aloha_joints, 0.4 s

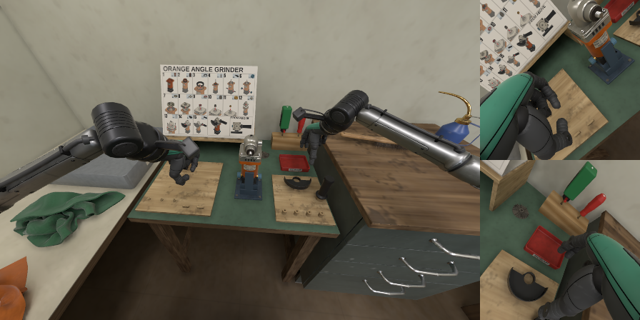R joints 79 52 -65 96 55 -76 45, 609 -238 173, -4 0 -100, 100 -8 -4, 86, tips 15 -4 125, 23 97 126, 6 97 125, -10 40 66, -22 39 59. L joints 64 56 -49 130 55 -86 47, 462 136 203, 1 0 -100, -96 27 -1, 7, tips 18 -31 106, 18 -63 108, 6 -44 74, -10 -40 66, -21 -39 59. Torso joints 226. Base. Head 0 31. Camera 154 0 517, 77 0 -64, 0 -100 0
[1.122, 0.973, -0.858, 2.273, 0.953, -1.492, 0.818, 0.08, 0.018, -0.031, 0.106, 0.018, -0.063, 0.108, 0.006, -0.044, 0.074, -0.010, -0.040, 0.066, -0.021, -0.039, 0.059, 1.378, 0.900, -1.131, 1.669, 0.953, -1.325, 0.794, 0.90, 0.015, -0.004, 0.125, 0.023, 0.097, 0.126, 0.006, 0.097, 0.125, -0.010, 0.040, 0.066, -0.022, 0.039, 0.059, 0.226, 0.000, 0.000, 0.000, 0.000, 0.549]

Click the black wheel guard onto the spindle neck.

[1.123, 0.973, -0.858, 2.273, 0.953, -1.493, 0.818, 0.08, 0.018, -0.031, 0.106, 0.018, -0.063, 0.108, 0.006, -0.044, 0.074, -0.010, -0.040, 0.066, -0.021, -0.039, 0.059, 1.233, 0.891, -1.198, 1.629, 0.833, -1.148, 0.853, 0.90, 0.015, -0.004, 0.124, 0.023, 0.098, 0.126, 0.006, 0.098, 0.125, -0.010, 0.040, 0.066, -0.022, 0.039, 0.059, 0.226, 0.000, 0.000, 0.000, 0.001, 0.549]
